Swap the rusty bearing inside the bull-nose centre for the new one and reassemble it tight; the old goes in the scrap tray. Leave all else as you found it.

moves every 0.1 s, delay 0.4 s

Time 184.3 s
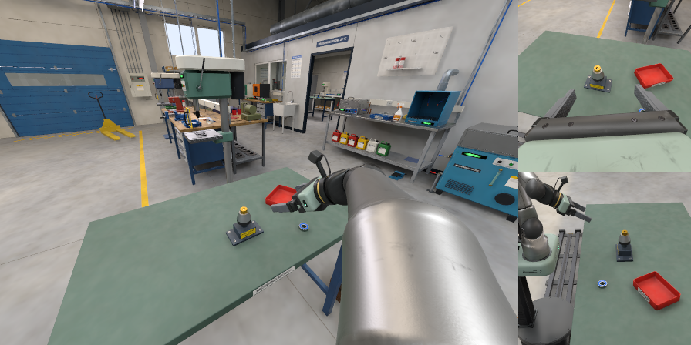C527 R517581364444557560569491572110e511532249

hold
R494502505498500498500
R484505512495499494500
R476507518492499491500
R472508521489499488500
R471509522488499486500
R472510522487499486480
R474509520487498487500
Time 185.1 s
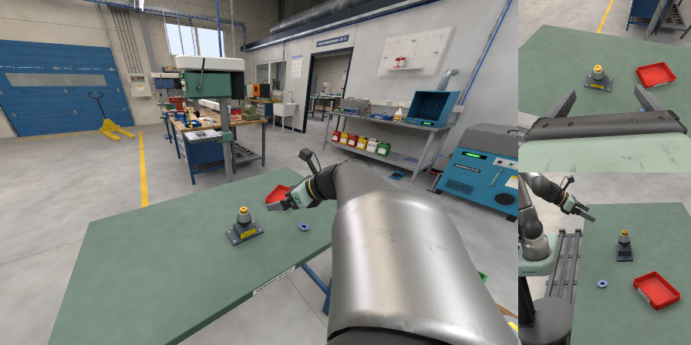C527 R513582368447563557568491573110e511532250

R475508519488498487500
R475509518488498487500
R475509518487498487500
R475509519487498487500
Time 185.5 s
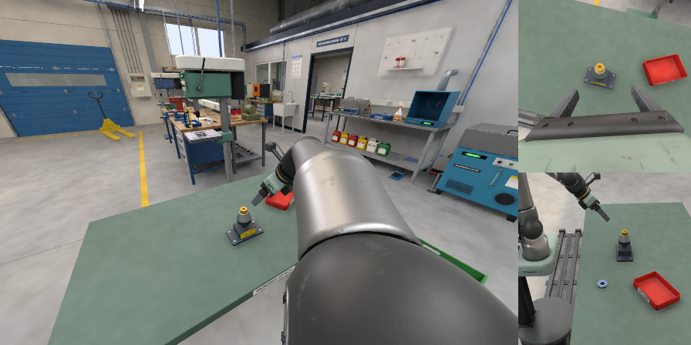C527 R500586377461582542564492576090e512530261

R474510519487498487500
R474511519487498487500
R474513520488498488500
R480514515491499491500
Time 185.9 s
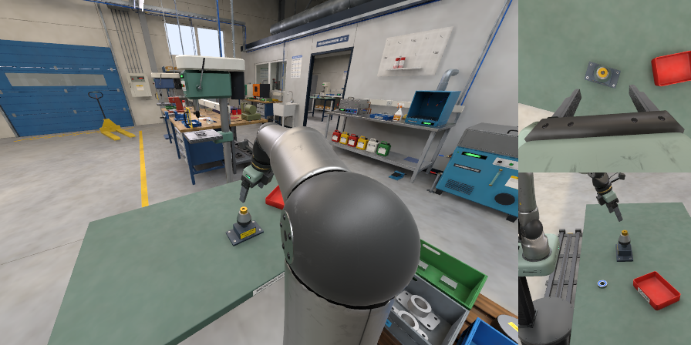C527 R489590385478595523560494580090e514530279

R488516509494499494500
R497513503496499497500
R501511500
R502507498
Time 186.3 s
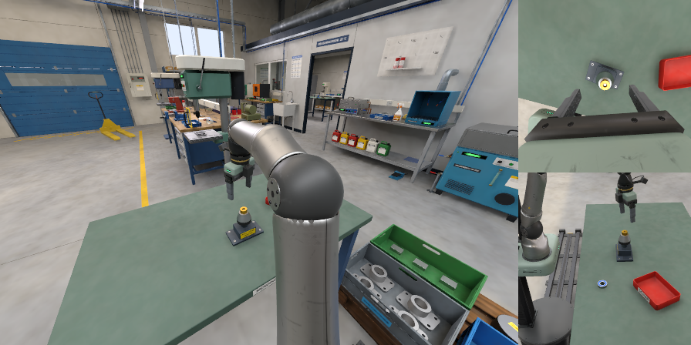C527 R478595394496600505557499582090e512535304

R502503498
hold
hold
R501501499500500500460
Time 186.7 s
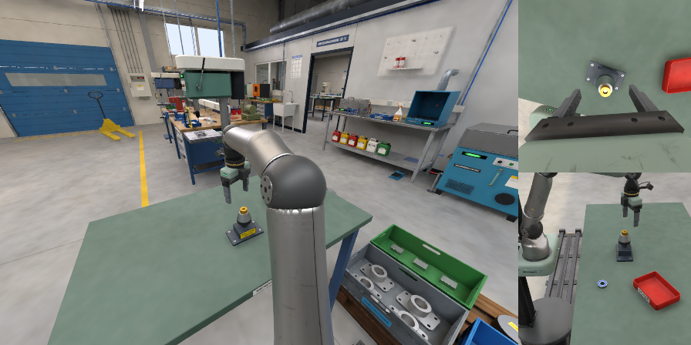C527 R477601395500600500557500582090e510539312

R506510495500500500460
R512519492501500500469
R513524491
R510525493500500500500
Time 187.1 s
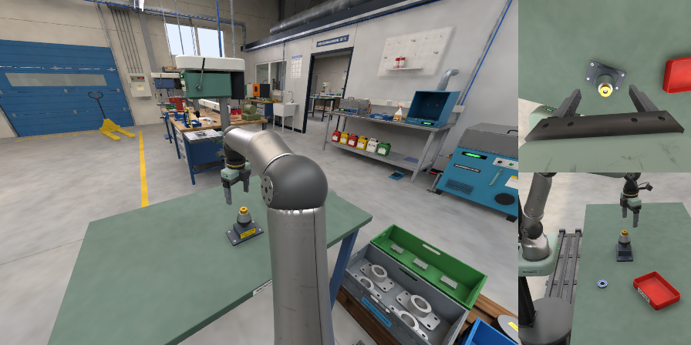C527 R477601395500600500557500582089e510538311

R505522497
R502516499
R500508500
hold
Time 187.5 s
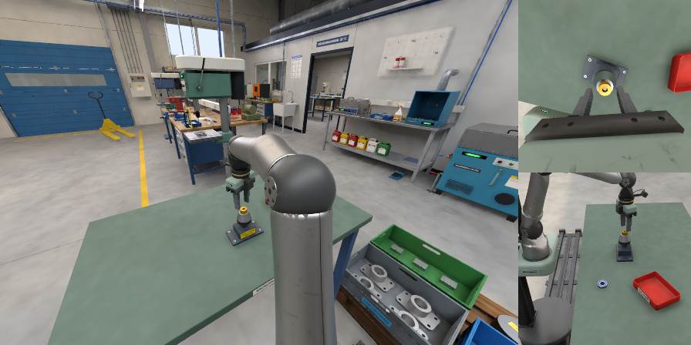C527 R481609392500600501557500582044e512537308

hold
R500500500500500500460
R500500500500500500460
R500500500500500500471
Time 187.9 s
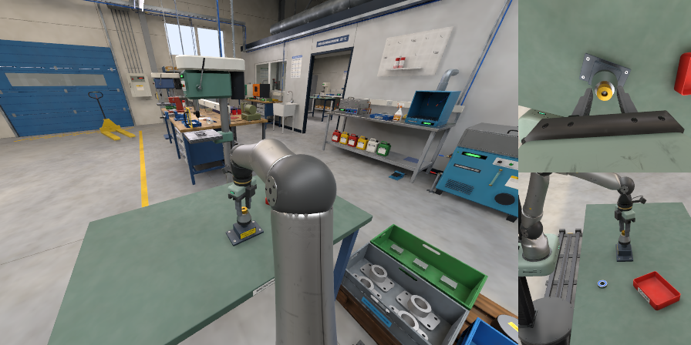C527 R482615391500600500557500582044e512537308

hold
R500500500500496500500
R500500500500477500500
R500500500500457500500e508501503
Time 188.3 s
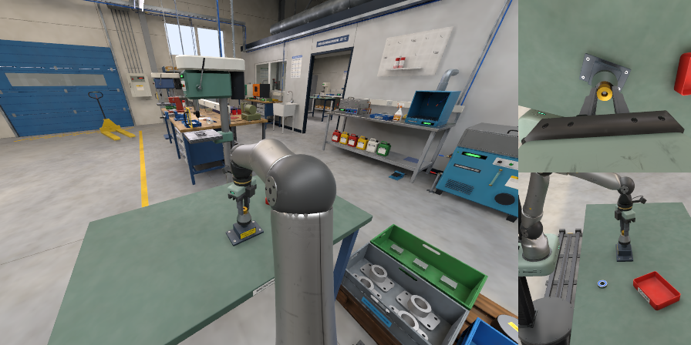C527 R482615391500600500557500582027e512537308

R500500500500447500500
R500500500500446500500
R500500499500446500500
R500500499500446500500
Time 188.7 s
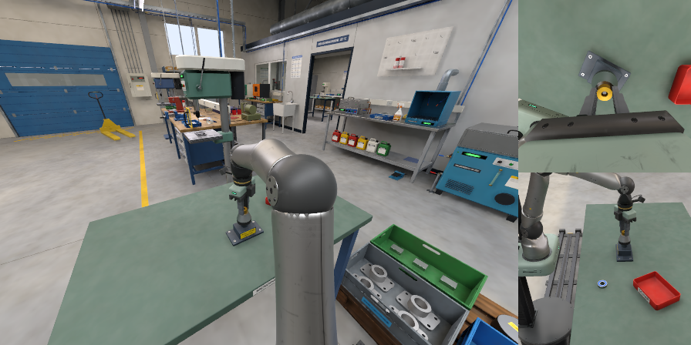C527 R482615391500600500536500593027e512537308

R500500499500446500500e509502503
R500500499500446500500
R500500499500446500500
R500500499500446500500
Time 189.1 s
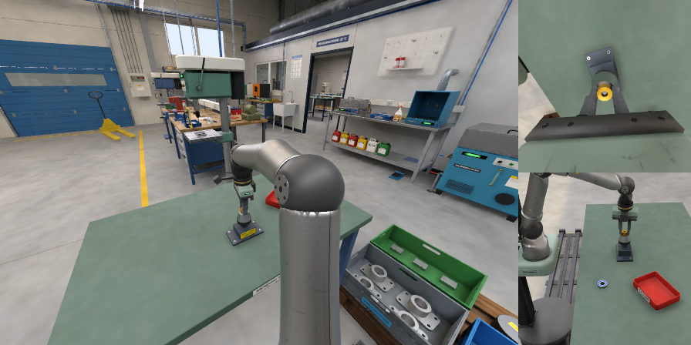C527 R482615391500600500457500590027e516537309

R500500498500446500500
R501500498500446500500e511502504
R501500498500446500500
R501500498500446500500
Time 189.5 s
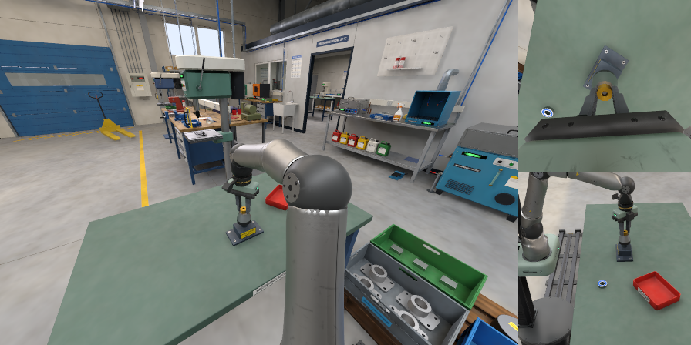C527 R482615391500600500405500530027e519538310

R501500498500446500500
R501500498499446499500e514505507
R501500499499446499500
R502500499500446500500
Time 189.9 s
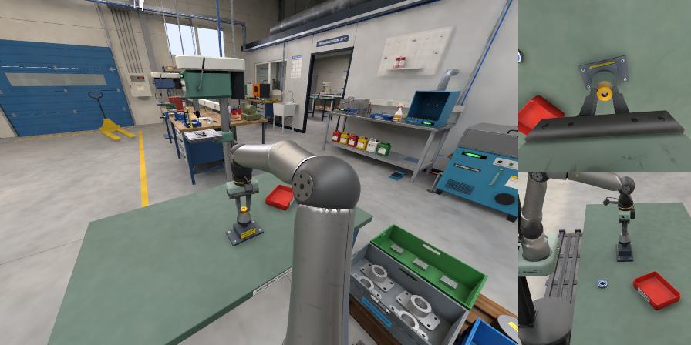C527 R482615391500600500413500451027e523539312

R502500499500446500500
R502500499500446499500e517509510
R502500499500446499500
R502500499500447500500
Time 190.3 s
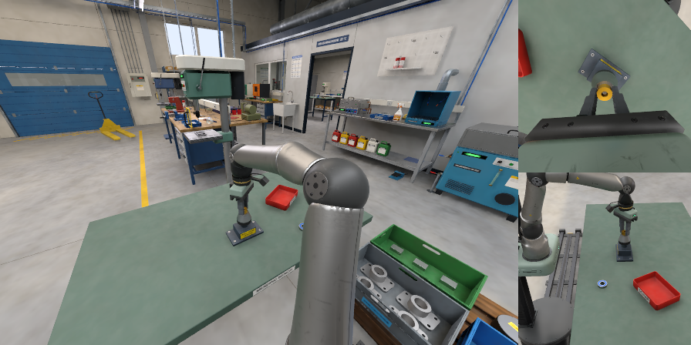C527 R482615391500600500477500403027e528541315

R502500500500447500500
R501500500500446500500
R501500500500446500500e519516514
R501500500500450500500
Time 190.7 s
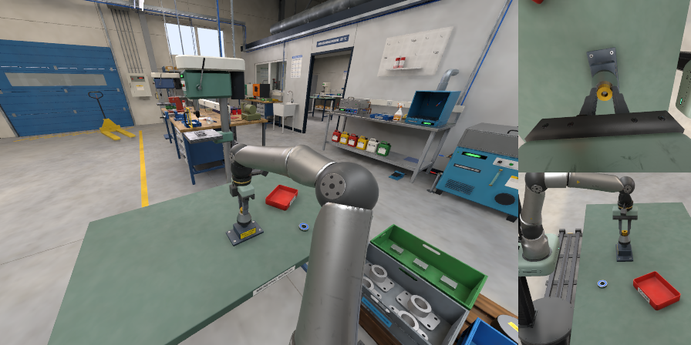C527 R482615391500600500555500417027e535544318

R501500500500469500500
R501500500500489500500
hold
hold
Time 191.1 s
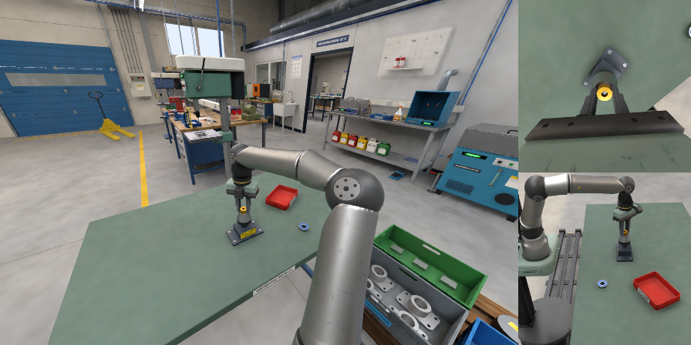C527 R482615391500600500598500482027e542550324

R500500500500500500500
hold
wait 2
R501500500500524500510
R501500500500547500500
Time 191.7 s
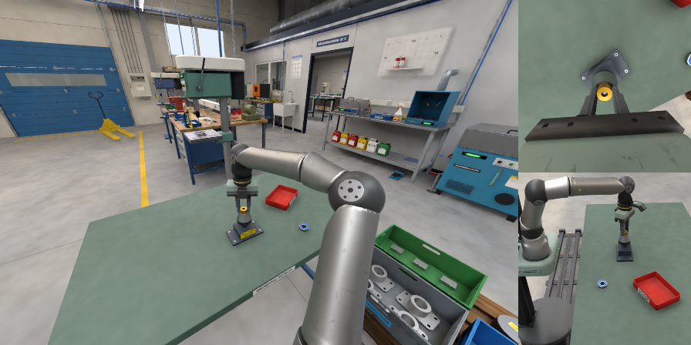C527 R482615391500600500600500501027e545553326

R500500500500554500500
R500500500500554500500e483487489
R500500500500554500500
R500500500500554500500
R499500500500554500500
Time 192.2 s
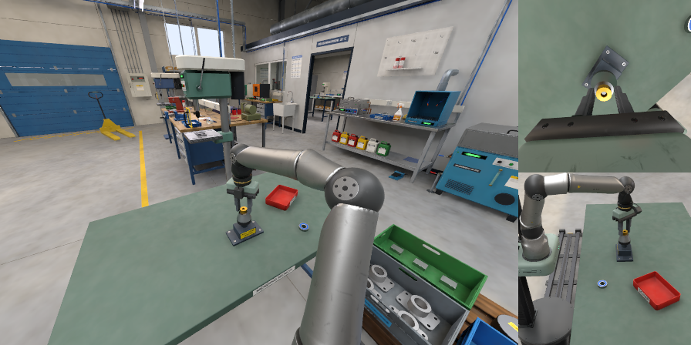C527 R482615391500600500591500458037e542549323

R500500500500554500500e485493492
R500500500500554500500
R500500500500554500500
R499499500500554500500
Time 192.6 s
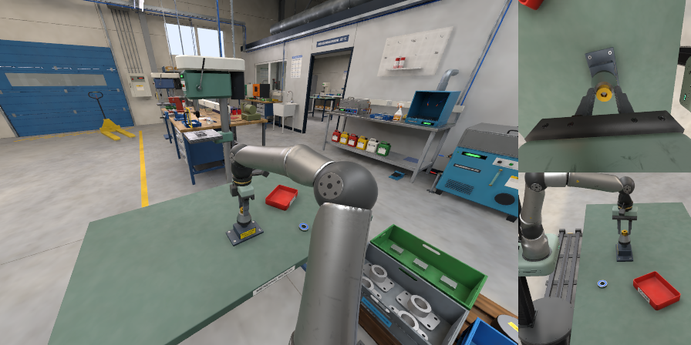C527 R482615391500600500541500409037e534544318

R500499501500554500500
R500500501500554500500e491497497
R500500500499554500500
R500500500499554500500
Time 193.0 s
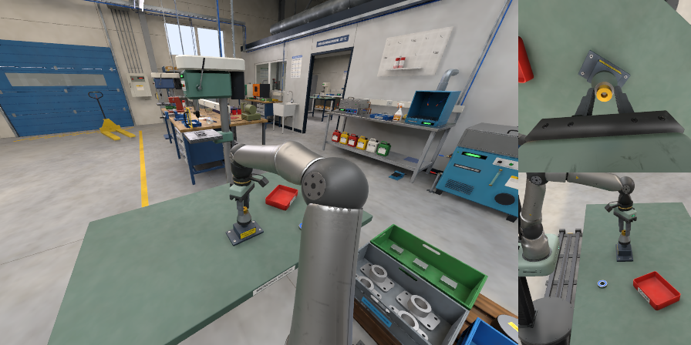C527 R482615391500600500451500413037e527540314

R499500500500554500500
R500500500500554500500
R501500500500554500500
R500500500500554500500e495498497
